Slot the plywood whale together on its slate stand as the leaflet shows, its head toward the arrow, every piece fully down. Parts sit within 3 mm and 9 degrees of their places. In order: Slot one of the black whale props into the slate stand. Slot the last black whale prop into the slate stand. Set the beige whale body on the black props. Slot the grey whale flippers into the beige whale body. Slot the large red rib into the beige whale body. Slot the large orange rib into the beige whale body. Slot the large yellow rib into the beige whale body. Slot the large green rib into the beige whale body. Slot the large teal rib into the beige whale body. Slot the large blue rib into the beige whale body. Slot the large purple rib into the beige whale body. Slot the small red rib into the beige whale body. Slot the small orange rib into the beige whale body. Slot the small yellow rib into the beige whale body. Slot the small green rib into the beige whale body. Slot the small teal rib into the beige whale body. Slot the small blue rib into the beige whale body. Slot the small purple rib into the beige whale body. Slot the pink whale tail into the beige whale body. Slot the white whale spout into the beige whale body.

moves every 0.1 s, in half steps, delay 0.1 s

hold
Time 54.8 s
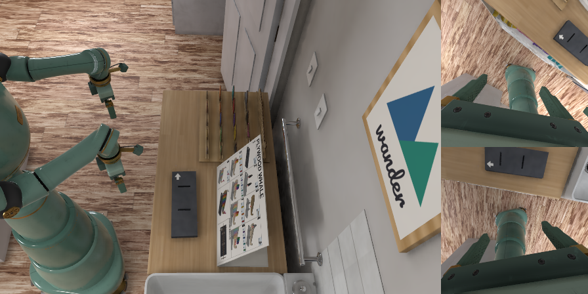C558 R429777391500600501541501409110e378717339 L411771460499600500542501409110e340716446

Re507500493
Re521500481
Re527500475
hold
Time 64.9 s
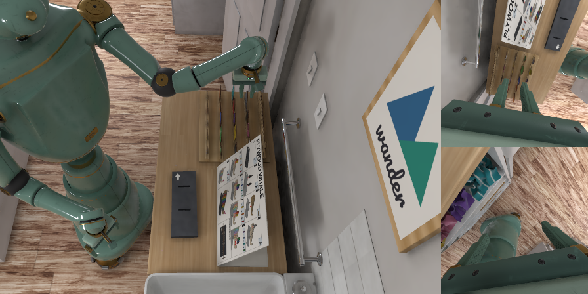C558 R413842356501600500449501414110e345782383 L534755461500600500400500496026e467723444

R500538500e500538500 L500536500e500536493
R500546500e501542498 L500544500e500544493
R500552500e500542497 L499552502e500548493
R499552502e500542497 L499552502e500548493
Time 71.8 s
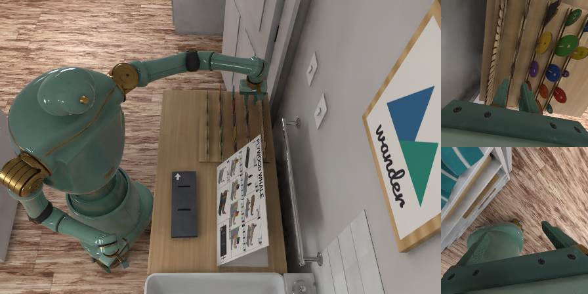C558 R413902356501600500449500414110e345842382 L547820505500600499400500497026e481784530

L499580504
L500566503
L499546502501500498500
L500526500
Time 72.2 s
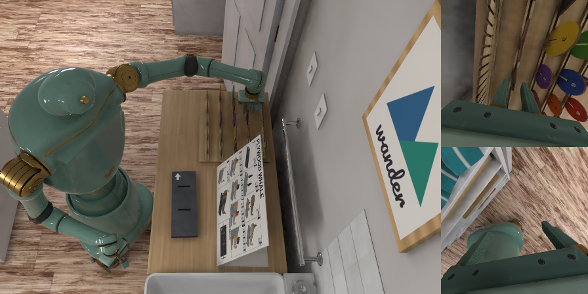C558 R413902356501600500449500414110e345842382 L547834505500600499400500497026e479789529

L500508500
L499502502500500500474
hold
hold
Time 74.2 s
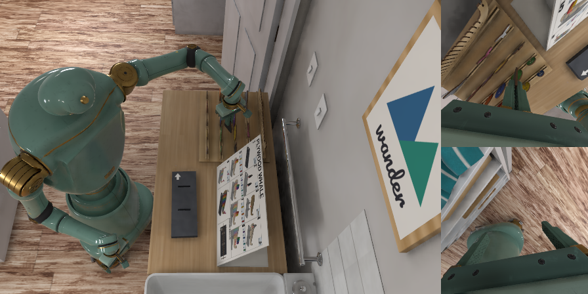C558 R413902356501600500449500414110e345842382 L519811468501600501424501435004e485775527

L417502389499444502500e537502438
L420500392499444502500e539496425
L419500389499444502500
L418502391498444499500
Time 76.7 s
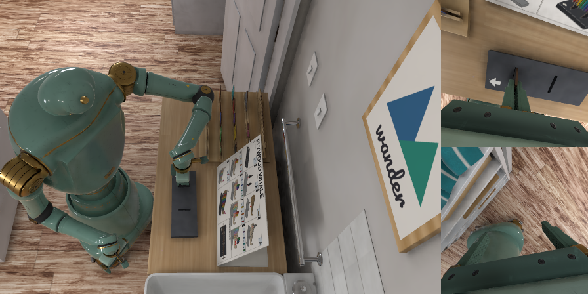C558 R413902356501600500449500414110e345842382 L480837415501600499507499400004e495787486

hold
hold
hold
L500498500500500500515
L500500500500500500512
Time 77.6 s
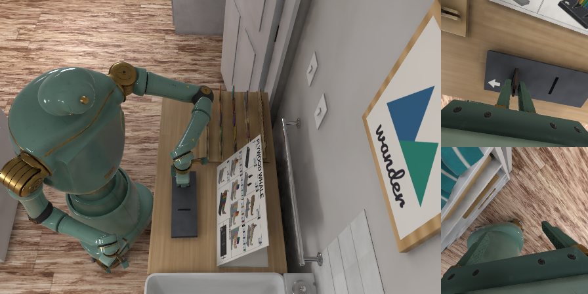C558 R413902356501600500449500414110e345842382 L481838415501600499507499400016e495788487

L504456505500504500510
L524444525500522500500
L546446545500542500500e501478550
L563464564500558500500e491498567
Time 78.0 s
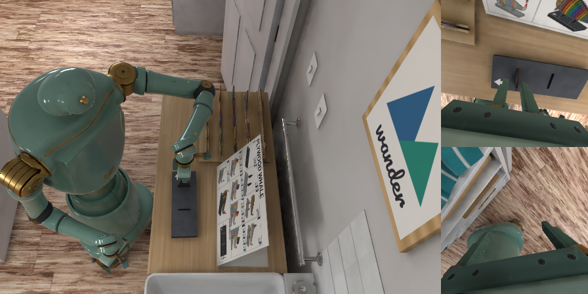C558 R413902356501600500449500414110e345842382 L485827420501600499492499400026e496782492

L573482574500568500500
L578494577502572501500
L579496578502574501500
L579494575500572500500
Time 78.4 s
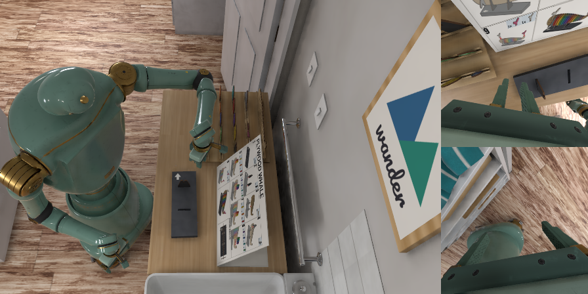C558 R413902356501600500449500414110e345842382 L499825434500600499450499413026e493783504

L579494575501572498500e480514549
L578494573501572498500
L581494572501572498500
L586496566500572497500
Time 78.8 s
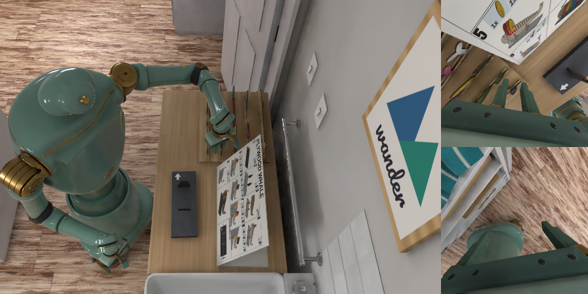C558 R413902356501600500449500414110e345842382 L516823450500600499413499450026e489785514

L586502558500570497500
L565520539501552498500
L541538522501532498500e493536485
L519538508501516498500
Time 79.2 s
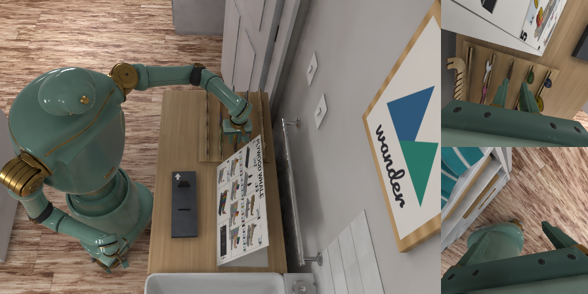C558 R413902356501600500449500414110e345842382 L532826460499600499400499492026e488788516

L506524502
L501510498
L500504497500500497500
hold
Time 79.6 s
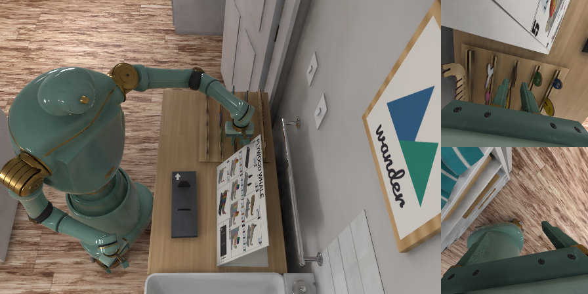C558 R413902356501600500449500414110e345842382 L534830461500600500400500496026e487792514

hold
L500520500
L501538498501500498500
L500540497
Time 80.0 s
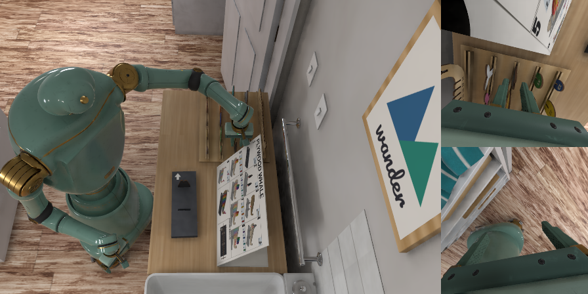C558 R413902356501600500449500414110e345842382 L533833461501600500400501496026e486793514

L498526499
L498512499
L500502500498500499474
hold
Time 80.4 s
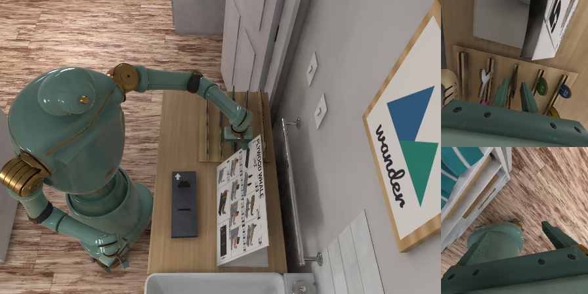C558 R413902356501600500449500414110e345842382 L534838461501600500400501496026e485797514

L499498502
hold
L500496500
L500478500
L498454499
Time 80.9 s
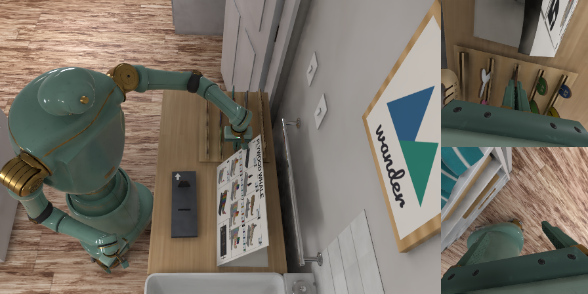C558 R413902356501600500449500414110e345842382 L534837461502600499400502496004e485796514

L494426498500496500500
L486416492502492501500
L456428476502474501500
L425454457500456503500
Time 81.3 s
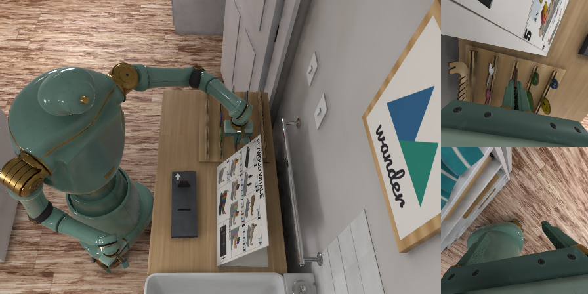C558 R413902356501600500449500414110e345842382 L531823459502600500400502492004e488786516

L409474435500440503500
L410488416500434503500e519482467
L419494403499434502500e525488444
L428496398499434502500e528484429
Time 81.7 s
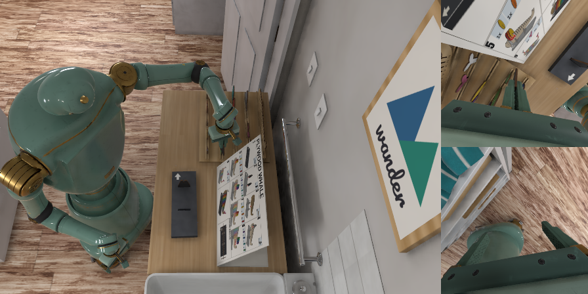C558 R413902356501600500449500414110e345842382 L516818447502600501410502456004e491782513

L433496394499434502500e527480416
L435494391499434502500e524478407
L437494389497436500500e519478401
L439494386497434500500e512474393
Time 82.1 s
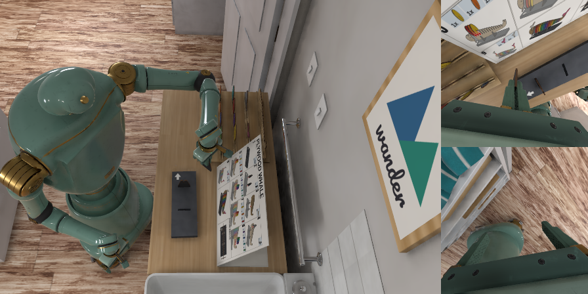C558 R413902356501600500449500414110e345842382 L502817426501600501440501420004e496778496

L442494388498436499500e502474394
L444498389498436499500e494478391
L445520397498442499500
L454544413497452500500
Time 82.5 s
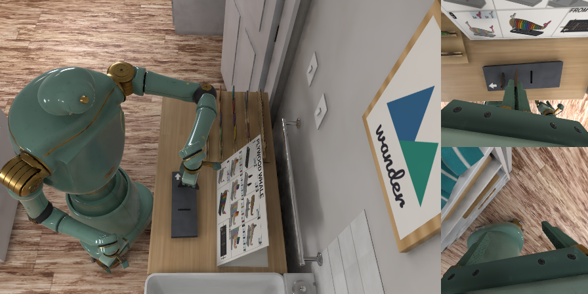C558 R413902356501600500449500414110e345842382 L489816402501600501483501401004e497772473

L470558445496468499500
L486560475
L496546495
L498526499
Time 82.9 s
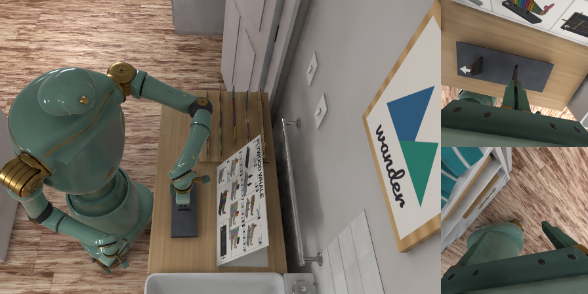C558 R413902356501600500449500414110e345842382 L482827390501600500507500400004e494777461

L500512500
L498502499500500500500
hold
hold
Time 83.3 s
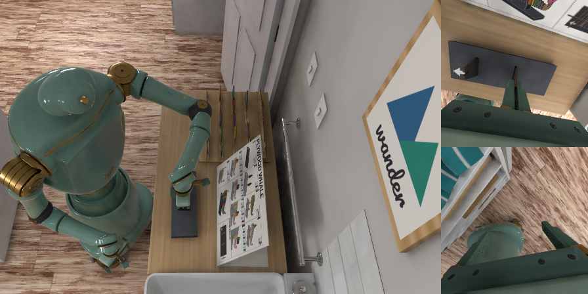C558 R413902356501600500449500414110e345842382 L482831390501600499507499400004e493779462

L499500502
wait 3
L502510501500500497500
L500520503501500496500
L500524503e496522499
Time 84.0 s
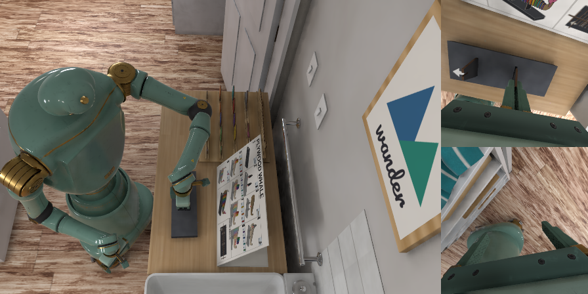C558 R413902356501600500449500414110e345842382 L483832390502600499507499400004e493780462

L499522502
L500520500
L500514500
L500508500
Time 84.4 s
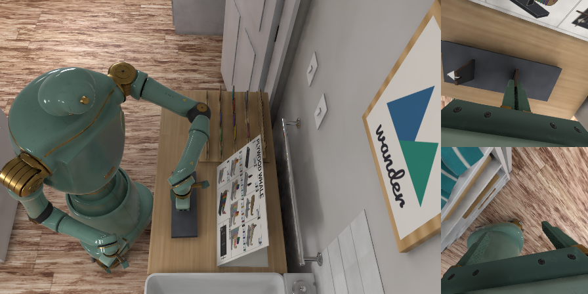C558 R413902356501600500449500414110e345842382 L483837390503600500507500400004e492784462

hold
hold
hold
L499498502501498498514
L499498502501498498512
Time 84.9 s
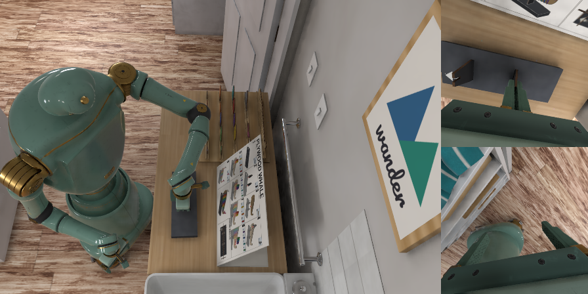C558 R413902356501600500449500414110e345842382 L483838390503600500507500400004e492784462

L500498500500500500500
hold
L500486503
L500462503
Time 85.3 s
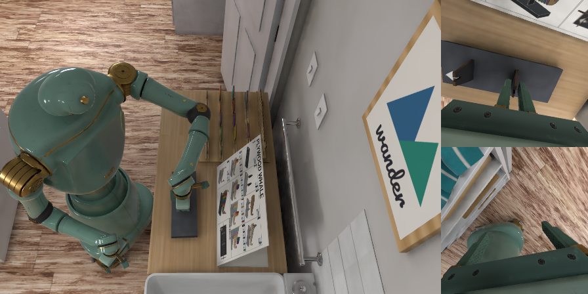C558 R413902356501600500449500414110e345842382 L483837390503600500508500400016e492784462

L512446521500508500510
L532446552500520500500
L554458583500532500500e519488584
L568474602500540503500e512504604
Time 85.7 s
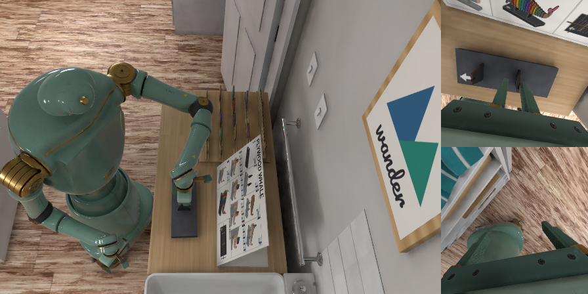C558 R413902355501600500449501414110e345842382 L486828395504600500501500400026e495778467

L570490609500542503500e505510611
L571494611502542501500e497510611
L572494612502544501500e490510604
L574492614502544501500e484508599
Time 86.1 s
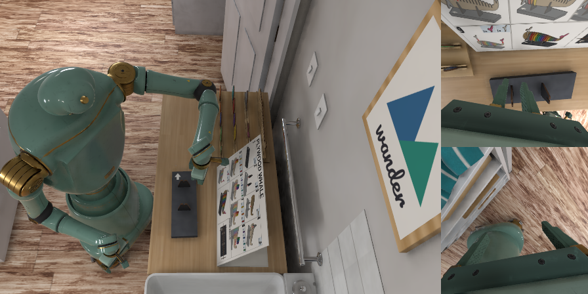C558 R413902356501600500449500414110e345842382 L500824417503600498472499404026e497779489

L572494612500542500500
L574494614501544498500
L573492611503544500500
L572492610502542501500
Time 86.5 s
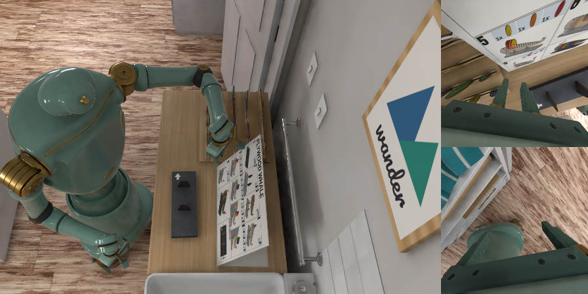C558 R413902356501600500449500414110e345842382 L516823440502600498443499418026e492780509

L572494610502542501500
L574494614501542498500
L573492611501542498500
L573492611501542498500
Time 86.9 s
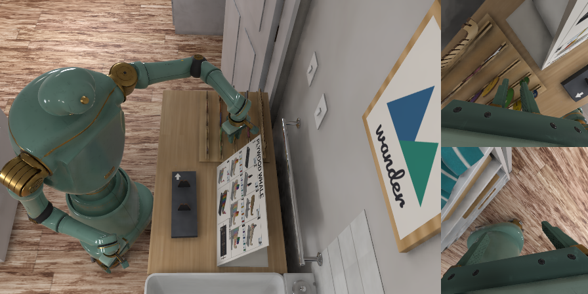C558 R413902356501600500449500414110e345842382 L532822464501600498421499439026e488779521

L575492612501544498500
L573492611501544498500
L573490611502542497500
L576490610502542497500
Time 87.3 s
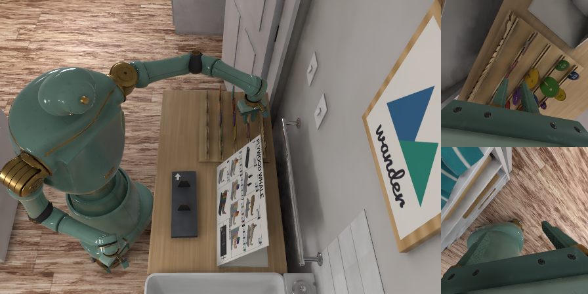C558 R413902356501600500449500414110e345842382 L549820490500600498405499470026e486778524

L565500595504538498500
L550518572504528498500
L529526545502518497500
L513524519
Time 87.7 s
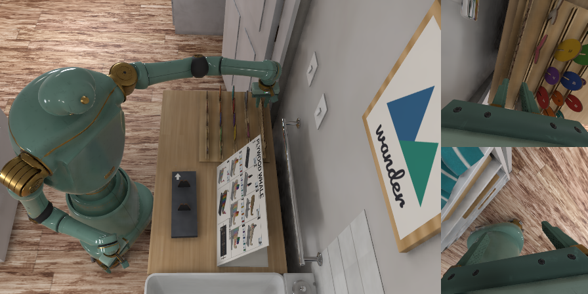C558 R413902356501600500449500414110e345842382 L560821507499600499400499492026e490778517

L505516503
hold
hold
hold
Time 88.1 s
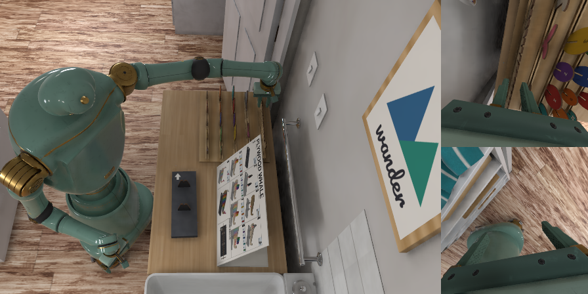C558 R413902356501600500449500414110e345842382 L562825509500600499400500496026e490779516

hold
hold
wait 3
L500512500
L500526500
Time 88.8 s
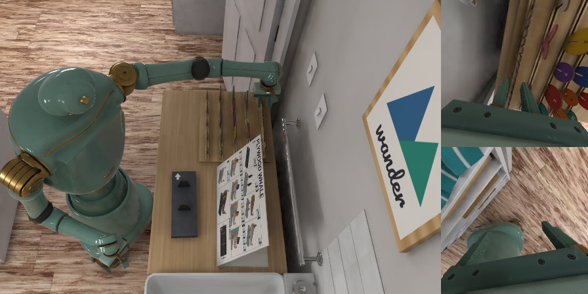C558 R413902356501600500449500414110e345842382 L562825509501600499400501496026e490779516

L498534499
L498534499
L500524500
L499514502
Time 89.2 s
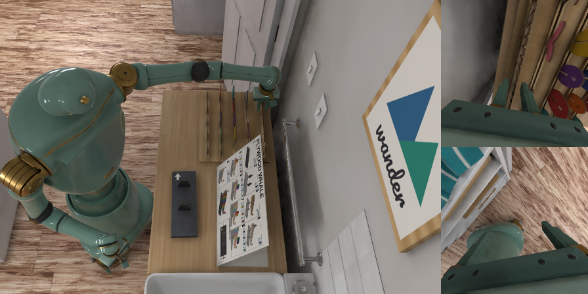C558 R413902356501600500449500414110e345842382 L562832509501600499400501496026e490781516

hold
L500500500500500500474
hold
hold
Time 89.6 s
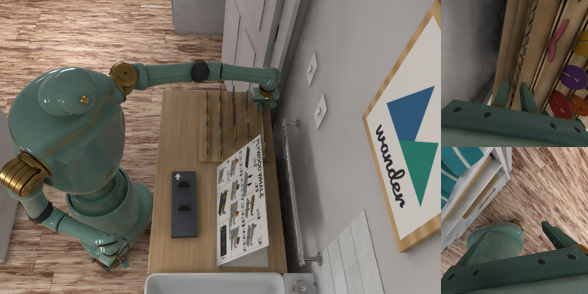C558 R413902356501600500449500414110e345842382 L562833509500600499400500496008e490782515

hold
L500496500
L500476500
L500452500
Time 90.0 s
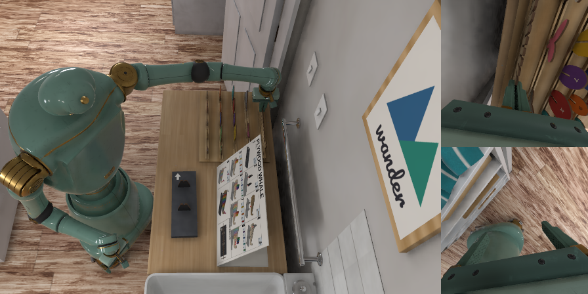C558 R413902356501600500449500414110e345842382 L562832509500600499400500496003e490782515

L500426500
L498408499
L491400499
L477406494
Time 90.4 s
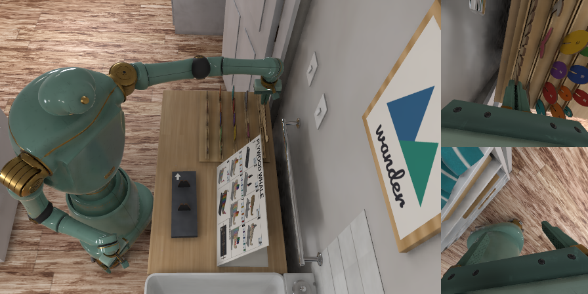C558 R413902356501600500449500414110e345842382 L562817509501600499400501496003e491777516

L448436483
L415466474
L392490463
L380498452497498505500
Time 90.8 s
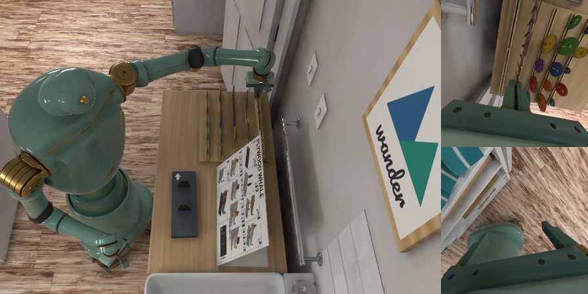C558 R413902356501600500449500414110e345842382 L550805505503600500400503496003e486773526

L381504443
L387502435
L392502424
L399502414499500504500
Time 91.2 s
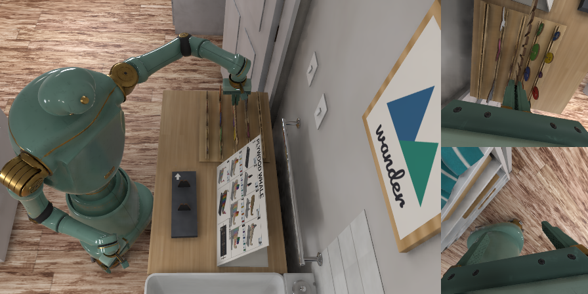C558 R413902356501600500449500414110e345842382 L527805493502600500400502495003e475770540

L409502406
L420502399
L427502392499498502500
L435500388
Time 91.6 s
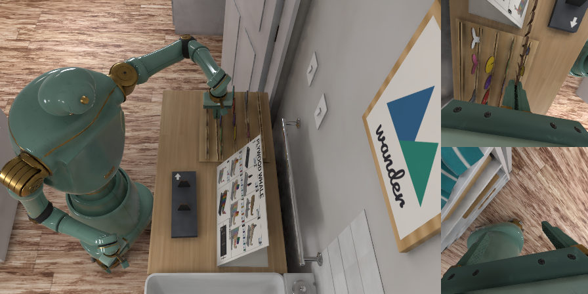C558 R413902356501600500449500414110e345842382 L507805471502600500400502494003e480771535

L444500385
L450500384
L454500382499500502500
L454500382
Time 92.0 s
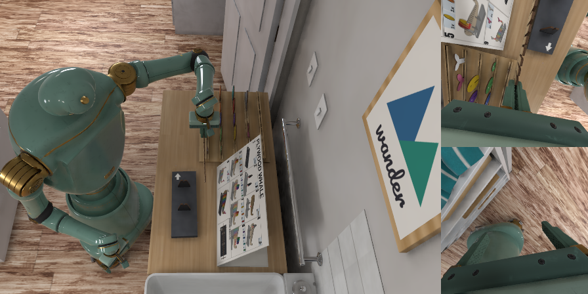C558 R413902356501600500449500414110e345842382 L496805447501600500400501494003e491772516

L453502379e538504380
L455500380498498499500e528504378
L454502382e518500378
L456502386e508498381
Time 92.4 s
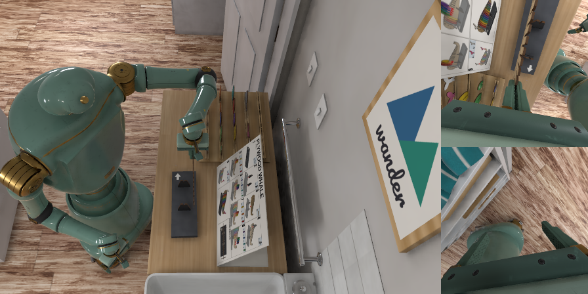C558 R413902356501600500449500414110e345842382 L488806425501600500400501493003e497772496

L463514407e501510405
L473528437e495524438
L487530466
L495522487
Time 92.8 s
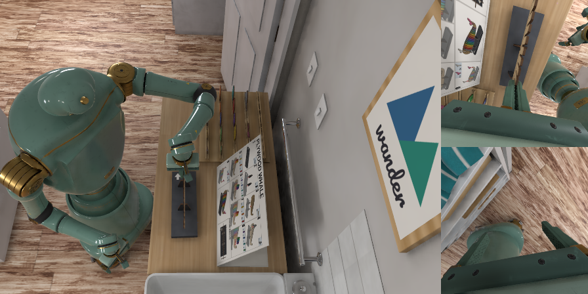C558 R413902355501600500449500414110e345842382 L482810408501600500400501493003e497774477

L495512497
L497506500
hold
hold
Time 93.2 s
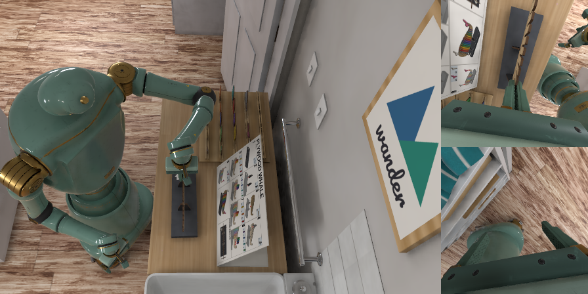C558 R413902356501600500449500414110e345842382 L481812407501600499400501493003e497776475

hold
L500510500499500502500
L500522500
L500528500
L498528499
